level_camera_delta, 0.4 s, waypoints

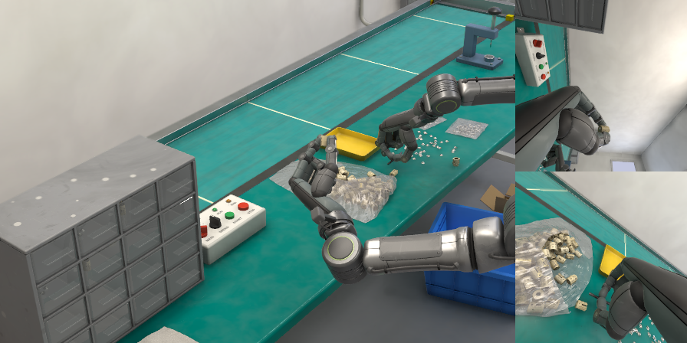R 327 1025 1824, 0 100 0, -72 0 70, 0, tips 21 47 128, 22 64 130, 8 53 77, -12 50 69, -26 49 62. L 111 732 1380, 32 -64 69, 74 -28 -61, 1, tips 18 -42 148, 19 -68 149, 8 -54 75, -12 -51 67, -26 -49 61. Camera 1050, -1 50 87, 100 3 0

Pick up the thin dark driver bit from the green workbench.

R493431489500500500500t502514493i503486491m500500501r500500500l501500500 L500500500500500500499t504472490i506527488m500500500r500501500l501500500
